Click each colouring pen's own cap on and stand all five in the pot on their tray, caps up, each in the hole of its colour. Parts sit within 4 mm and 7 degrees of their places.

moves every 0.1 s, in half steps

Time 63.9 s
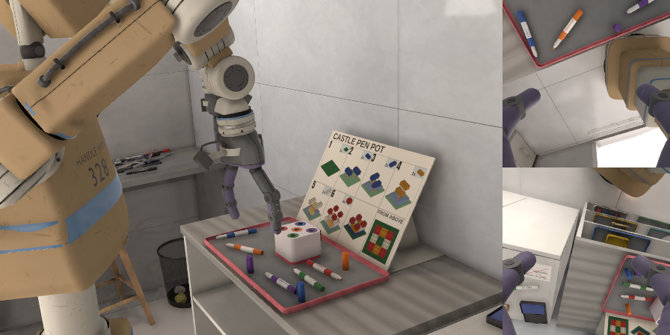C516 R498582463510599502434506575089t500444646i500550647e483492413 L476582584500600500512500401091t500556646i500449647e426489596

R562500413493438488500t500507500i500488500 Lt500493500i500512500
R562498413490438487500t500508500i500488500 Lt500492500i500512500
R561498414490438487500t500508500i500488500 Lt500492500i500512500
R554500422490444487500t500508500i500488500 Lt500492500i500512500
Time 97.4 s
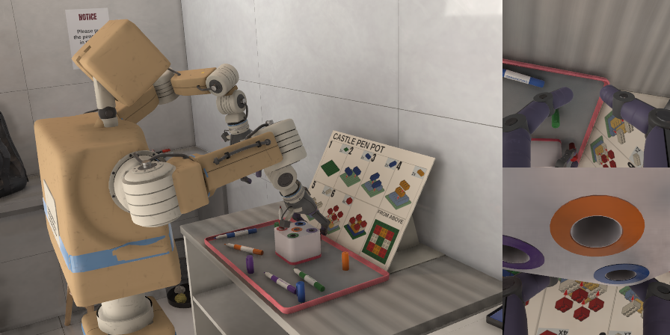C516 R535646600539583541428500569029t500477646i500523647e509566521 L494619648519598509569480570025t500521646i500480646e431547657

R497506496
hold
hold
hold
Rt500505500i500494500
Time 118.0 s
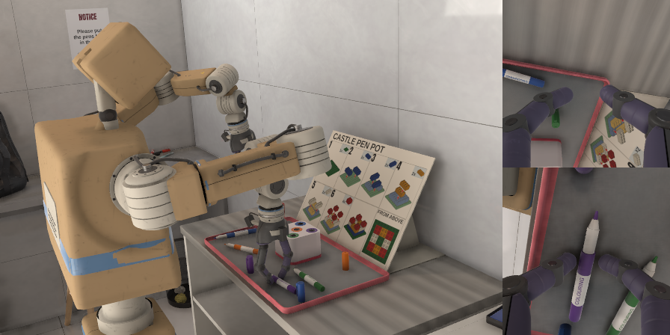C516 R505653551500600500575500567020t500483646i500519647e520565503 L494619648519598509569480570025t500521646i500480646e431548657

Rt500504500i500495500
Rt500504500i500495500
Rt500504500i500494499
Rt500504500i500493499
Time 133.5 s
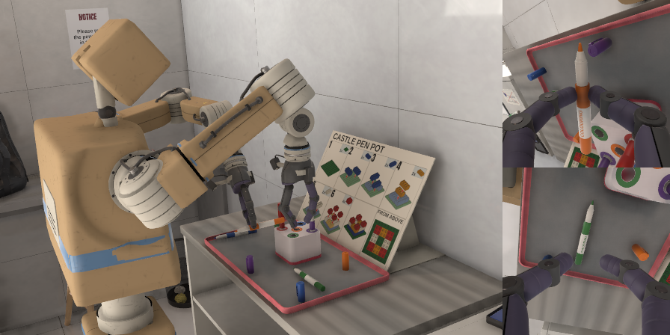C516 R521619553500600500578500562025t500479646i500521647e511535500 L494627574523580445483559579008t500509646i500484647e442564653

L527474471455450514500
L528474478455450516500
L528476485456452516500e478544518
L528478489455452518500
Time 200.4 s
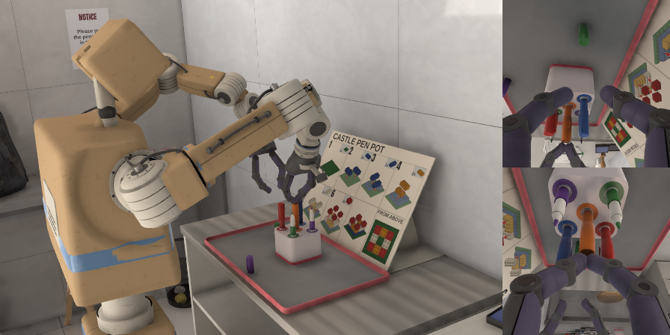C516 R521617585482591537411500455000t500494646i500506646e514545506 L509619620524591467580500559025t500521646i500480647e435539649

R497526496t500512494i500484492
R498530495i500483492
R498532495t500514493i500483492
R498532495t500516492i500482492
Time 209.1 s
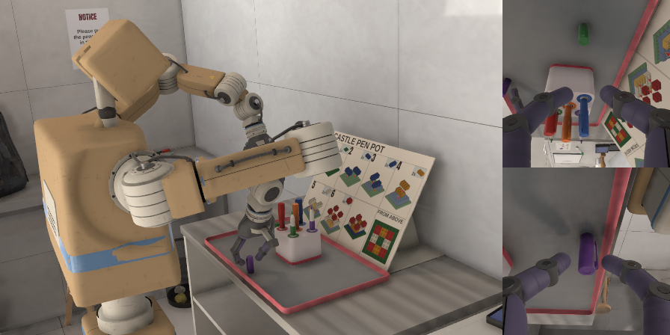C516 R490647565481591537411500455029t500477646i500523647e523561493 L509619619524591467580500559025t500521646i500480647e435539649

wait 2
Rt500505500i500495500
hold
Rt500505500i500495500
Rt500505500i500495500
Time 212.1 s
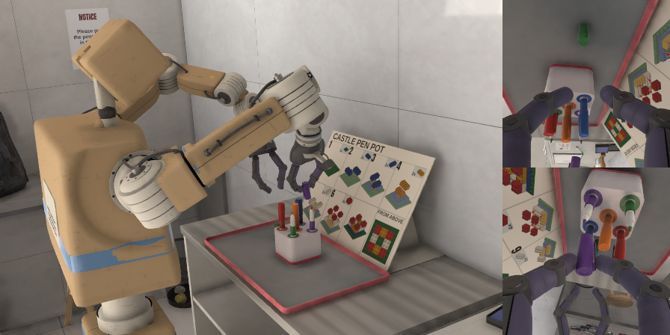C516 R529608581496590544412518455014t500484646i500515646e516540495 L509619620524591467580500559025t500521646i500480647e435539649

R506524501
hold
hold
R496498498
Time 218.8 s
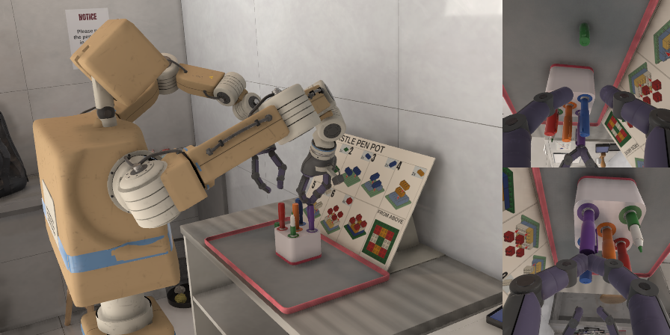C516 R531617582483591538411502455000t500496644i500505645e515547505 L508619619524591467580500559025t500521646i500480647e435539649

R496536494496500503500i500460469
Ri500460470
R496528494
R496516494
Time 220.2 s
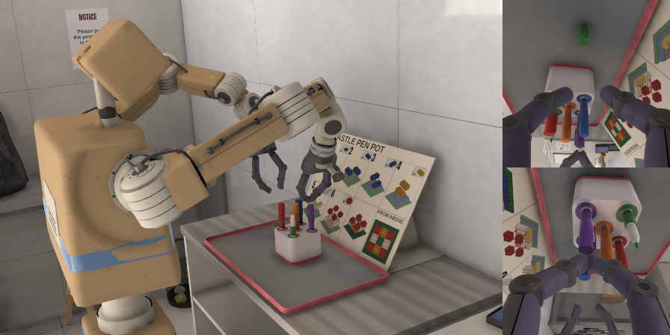C516 R530616582481591537411500455000t500494644i500505645e514546506 L509619620524591467580500559025t500521646i500480647e435539649

Rt500480501i500518501
Ri500519502
Rt500489502
Ri500506501
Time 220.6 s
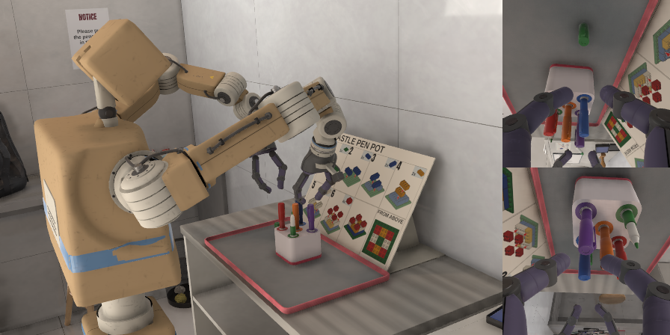C516 R530616582481591537411500455030t500476646i500522646e514546506 L509619620524591467580500559025t500521646i500480647e435539649

hold
R499506497t500501500
R499518497t500501500
R496526498i500499500
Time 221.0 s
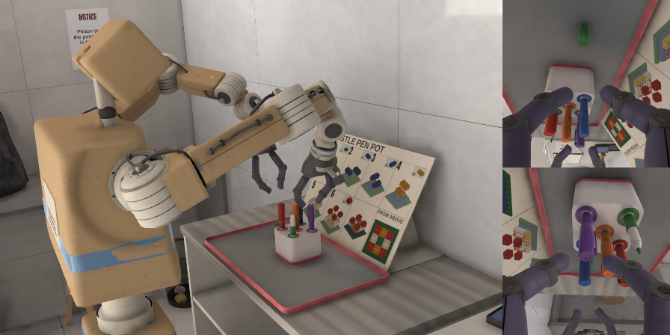C516 R531619582481591537411500455030t500476646i500523647e515547506 L509619620524591467580500559025t500521646i500480647e435539649

R496526498
R497518496
hold
hold
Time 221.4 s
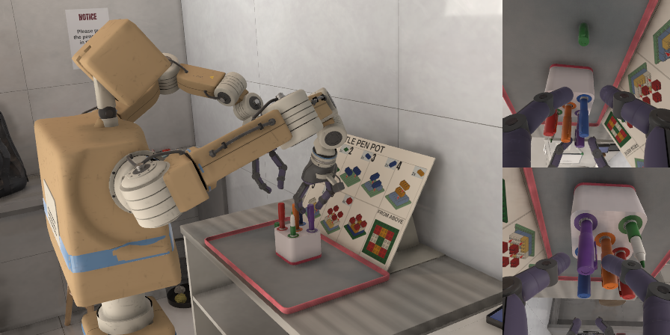C516 R530622582481591537411500455029t500477646i500523647e516550506 L509619620524591467580500559025t500521646i500480647e435539649

hold
Rt500505500i500495500
hold
Rt500505500i500495500
Rt500505500i500495500
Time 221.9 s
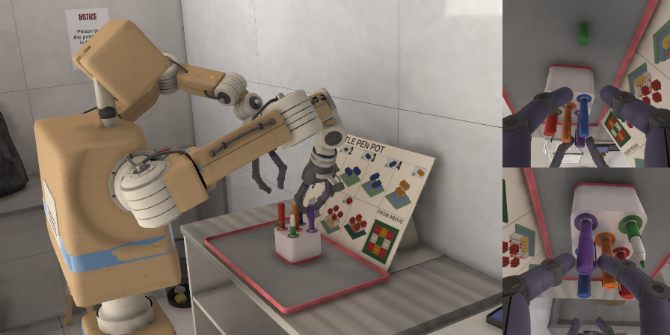C516 R531622582481591537411500455019t500482646i500518647e516550506 L509619620524591467580500559025t500521646i500480647e435539649

Rt500505500i500495500
Rt500505500i500495500
Rt500502499i500495498
Rt500505498i500490496
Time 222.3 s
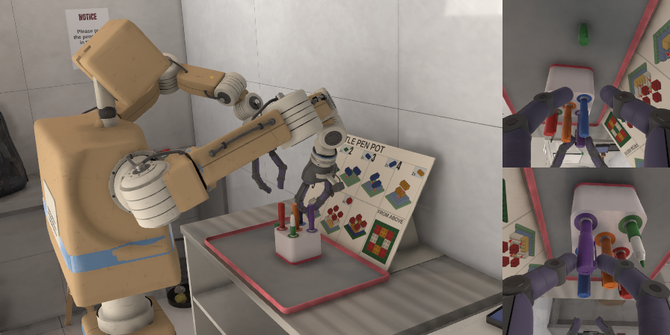C516 R530622582481591537411500455016t500484647i500516647e516549506 L509619620524591467580500559025t500521646i500480647e435539649

Rt500508496i500486494
hold
R499494497t500510496i500487495
R499488497
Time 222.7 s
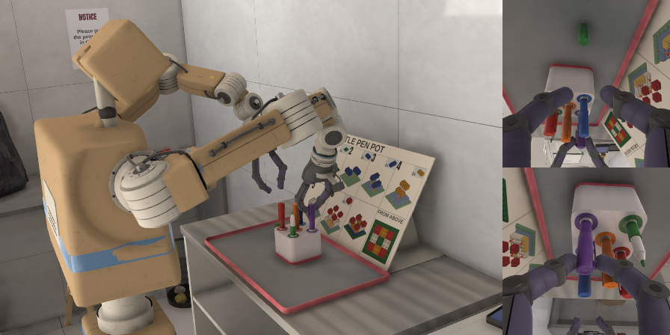C516 R531622582481591537411500455014t500484646i500515646e516549506 L509619620524591467580500559025t500521646i500480647e435539649

R497486496
Rt500506498i500490497
Rt500504499i500494498
hold
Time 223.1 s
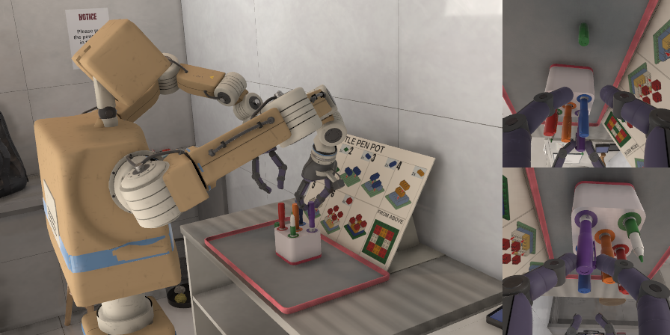C516 R531620582481591537411500455015t500484646i500516647e515549506 L509619620524591467580500559025t500521646i500480647e435539649

hold
hold
R496504498
R496510498
R496508498
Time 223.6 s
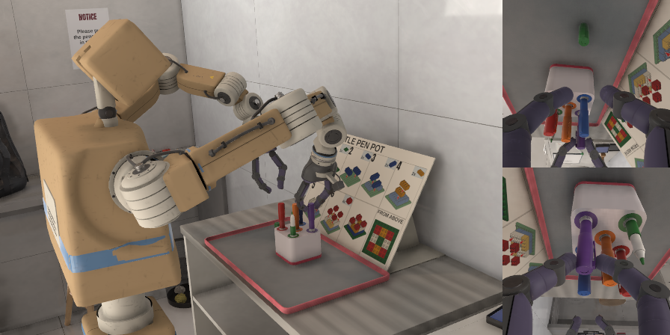C516 R530622582481591537411500455015t500484646i500516647e515549506 L509619620524591467580500559025t500521646i500480647e435539649

R497502496
hold
hold
Rt500504499i500495499 L501506498502516501500t500502500i500498500
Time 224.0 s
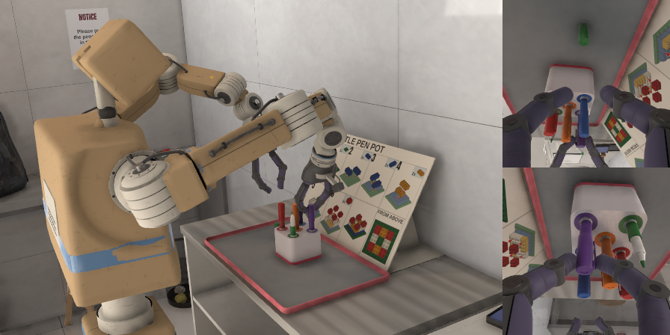C516 R530622582481591537411500455015t500484646i500516647e516550506 L509619620524591467581500558025t500521646i500480647e435539649

Rt500501500i500498500 L501518498502532501500e531524486
Rt500499500i500501500 L503526499502542501500e540534482
R497496496t500497500i500503500 L502530501500548500500e545532473
R497480496t500495500i500505500 L503536499498550499500e547536467
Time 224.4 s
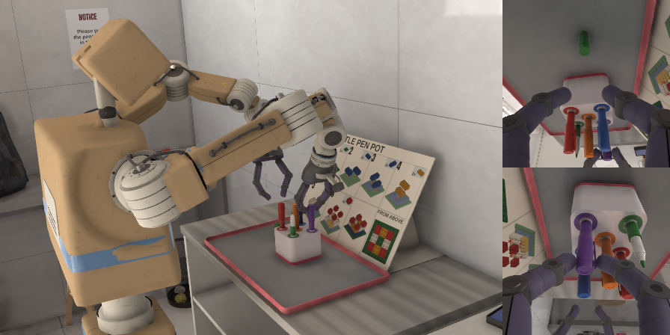C516 R530622582481591537411500455018t500482646i500517647e516550506 L509624620513592462594500534029t500523646i500478647e442544645

R497462492498502499500t500494499i500506499 L503540499498546499500e548542466
R496456467494508495500t500496500 L501536498501528498500e534538476
R493460441489512490500i500502500e500454455 L497530496501510498500
R493466419485518486500i500501500 L495516497
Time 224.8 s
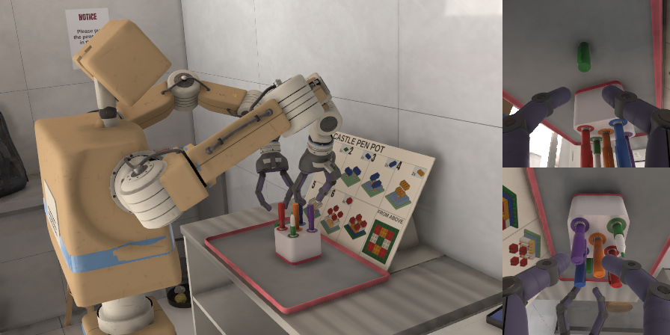C516 R530613573489594533408503462029t500477646i500523647e515542500 L510633620504591459599500511029t500523646i500478647e448550642

R494474408481522484500 L496502498
R493480405481522484500 L498498499
R493482405482522482500
R494482403483522480500
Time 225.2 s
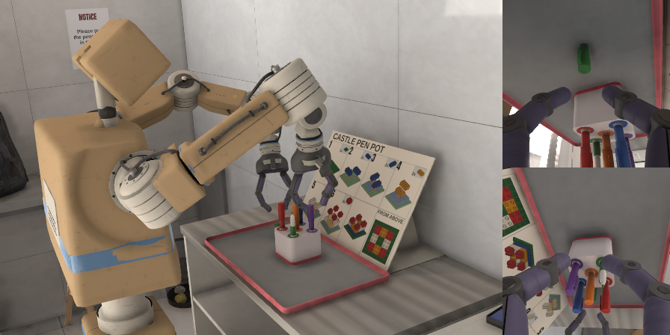C516 R530610555504597522404510475029t500477646i500523646e515534486 L510634620505591459599500511029t500523646i500478647e449551642

R494480408482522482500e482464460
R494482421486520484500e477460471
R494486439488516488500e481472480
R496492467e492490494
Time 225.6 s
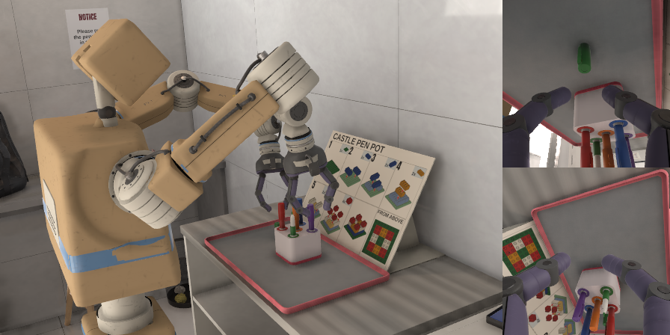C516 R529606538519598512403520488029t500477646i500523646e511527477 L510634620505591459599500512029t500523646i500478647e449551642

R499498488496502498500
hold
R496498500
hold
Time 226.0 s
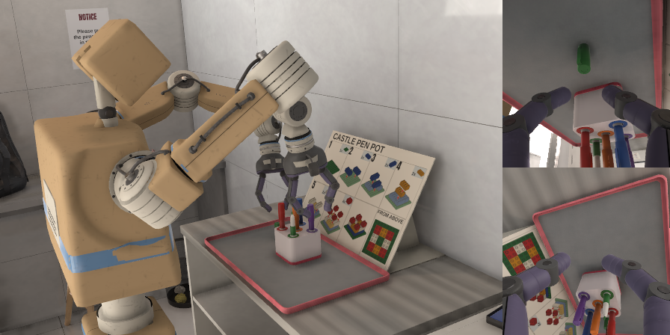C516 R530607537520598510403521489029t500477646i500523646e510526477 L510634620505591460599500512029t500523646i500478647e449551642

hold
hold
R497496501 L496498500
hold
hold
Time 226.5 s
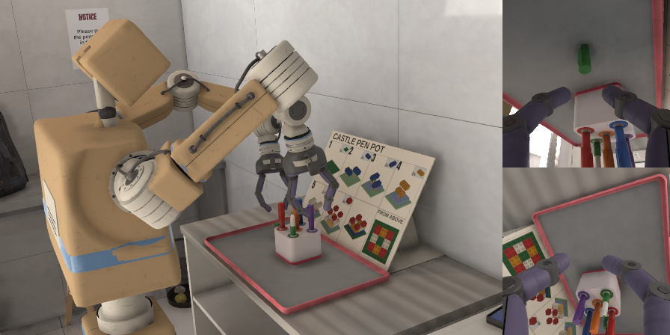C516 R529606537520598510403521488029t500477646i500523646e510526478 L510634620505591460599500512029t500523646i500478647e448551642

hold
L495516496
L497536492
L496550489
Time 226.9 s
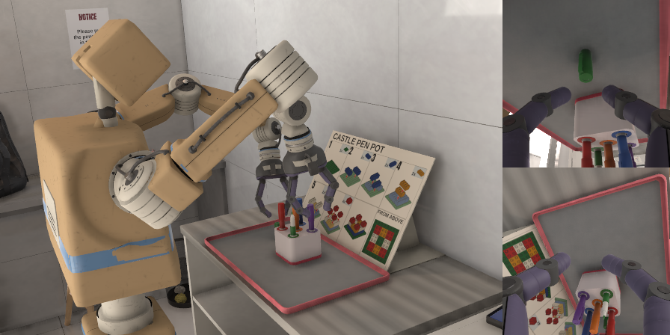C516 R529606537520598510403521488029t500477646i500523646e510526478 L509639619505591460599500512029t500523646i500478647e449553642

L497552492
L496538494
L497520496
hold
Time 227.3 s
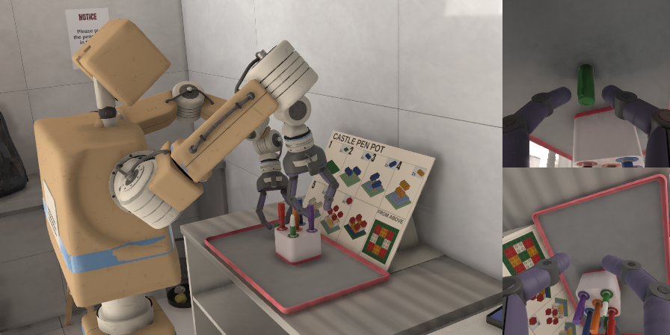C516 R529606537520598510403521488029t500477646i500523646e510526478 L509647618505591459599500512029t500523646i500478647e450559642

L496500498
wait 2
Lt500496500i500505500
hold
Li500505500
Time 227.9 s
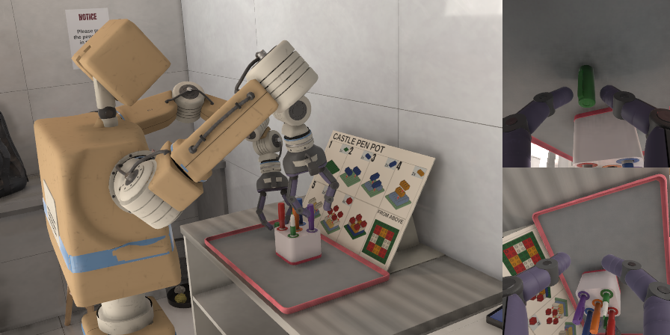C516 R529606537520598510403521488029t500477646i500523646e510526478 L509647618505591460599500512023t500520646i500481647e450559642

Lt500496500i500505500
Lt500496500i500505500
Li500505500
Lt500496501i500505500
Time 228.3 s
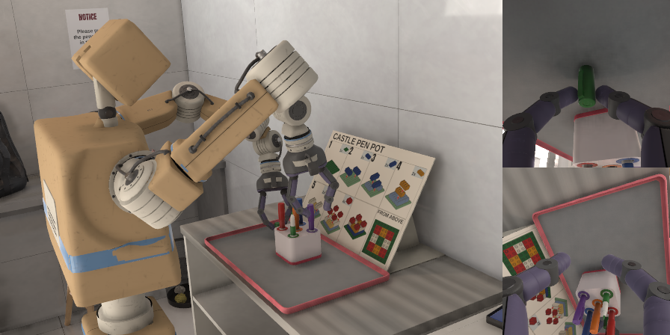C516 R529606537520598510403521488029t500477646i500523646e510526478 L509647618505591460599500512014t500517646i500486647e450559642

Lt500499500i500503499
Lt500496498i500507497
Lt500493496i500512494
Lt500492496i500512494
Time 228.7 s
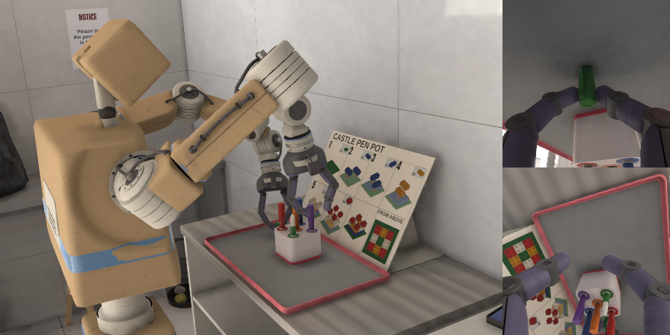C516 R529606537520598510403521488029t500477646i500523646e510526478 L509647618505591460599500512012t500516645i500488646e450559642

Lt500491497i500512495
L498494499
L498478499
L496460498
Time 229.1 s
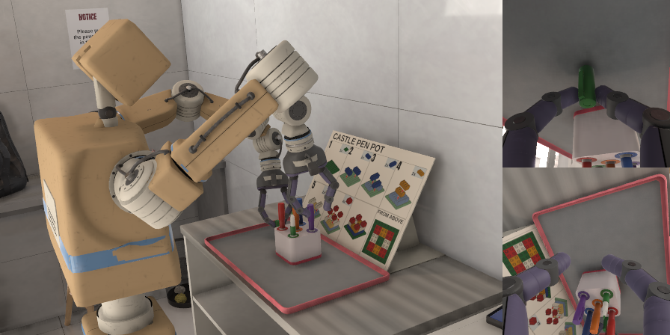C516 R529606537520598510403521488029t500477646i500523646e510526478 L509644618505591460599500512011t500515646i500487646e450558642

L496438489
L499422479501498498500
L501412471500498496500
L502410465500496496500
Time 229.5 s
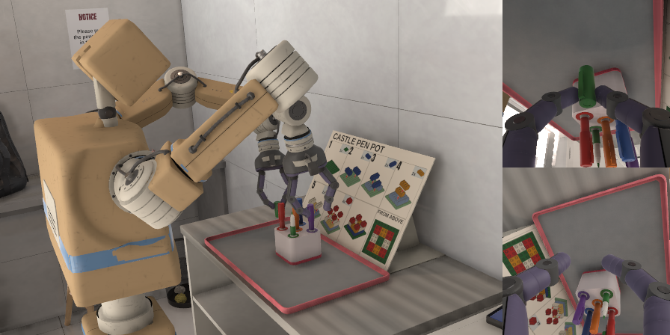C516 R529606537520598510403521488029t500477646i500523646e510526478 L510628614508591460599497513011t500515646i500487646e447548642

L502410459502496496500
L505410453503494495500
R498498499 L506416447501494494500
L505420440501494494500
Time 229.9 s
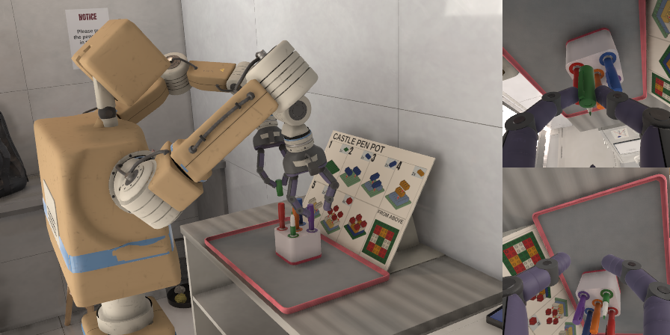C516 R529606537520598510403521488029t500477646i500523646e510526478 L512609603514591462598493517011t500515646i500487646e444538639

L507432432502492492500
L508446424501492489500
L510472416502490487500
L509500413502490487500
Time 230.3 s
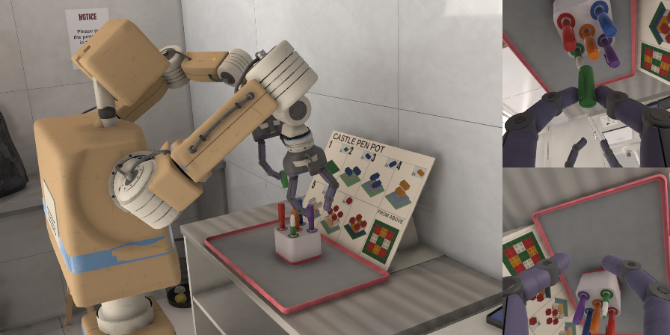C516 R529606537520598510403521488029t500477646i500523646e510526478 L514600586523591465596485524011t500515646i500487646e444533633

L507530426501492489500
L507548445500494491500
L501544471
L498532490
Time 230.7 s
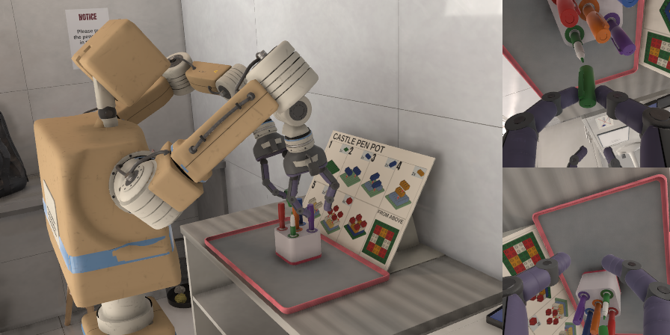C516 R530606537519598510403521488029t500477646i500523646e510526478 L516610576529590466594480527011t500515646i500487646e449538631

L496514498
hold
hold
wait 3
L498498504
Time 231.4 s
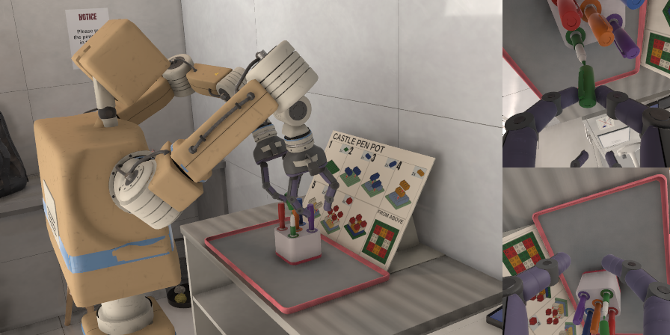C516 R529606537520598510403521488029t500477646i500523646e510526478 L516611576529590466594480527011t500515646i500487646e449539631

hold
hold
hold
L496510500502498496500
L492522498501500494500
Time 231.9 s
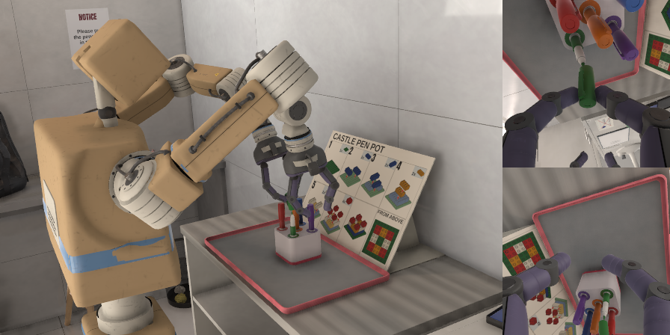C516 R529606537520598510403521488029t500477646i500523646e510526478 L516611577529589466594480528011t500515646i500487646e449539632

L492522498500500496500
L492516498
L496510500
L498504499
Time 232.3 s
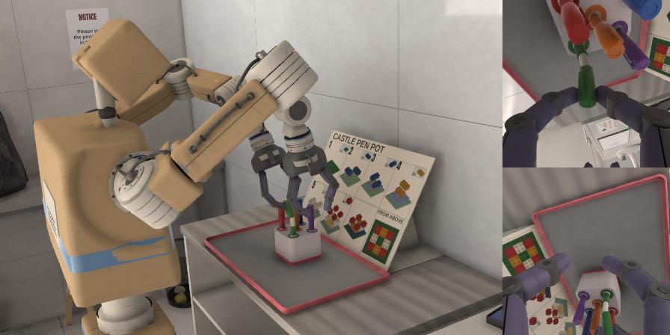C516 R529606537520598510403521488029t500477646i500523646e510526478 L515616576531589467593478528011t500515646i500487646e450542633

L502502501
L505500503
L507498504499500502500
L507498504497500505500
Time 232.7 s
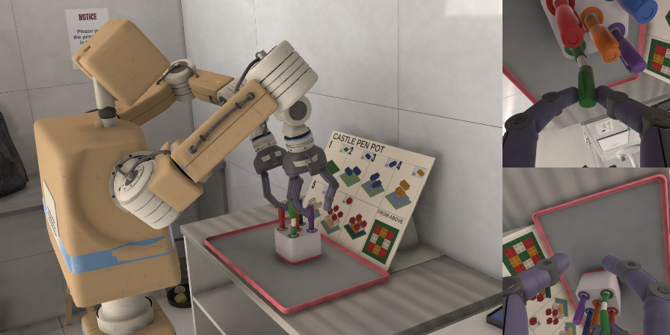C516 R529606537520598510403521488029t500477646i500523646e510526478 L517617577531589466594478528011t500515646i500487646e451542633

L505500503496500513500
L504502502495500520500
L502502501494500522500
L500502500495500520500i500511496
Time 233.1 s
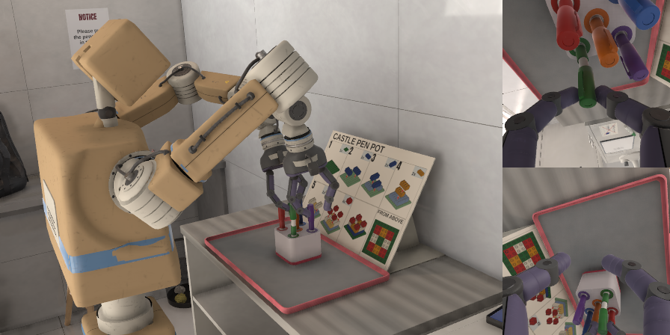C516 R529606537520598510403521488029t500477646i500523646e510526478 L518618577519591463596492528011t500515646i500487646e454544628

L498500499497500512500
hold
hold
hold
hold
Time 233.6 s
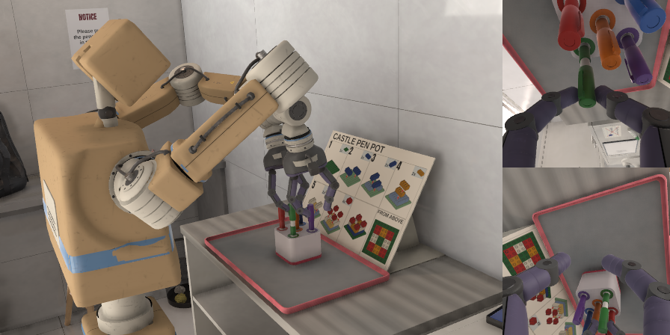C516 R529606537520598510403521488029t500477646i500523646e510526478 L518618577514591461596497528011t500515646i500487646e455545625

L497504501
L497512501501500498500
L496514500
L496512500501500498500
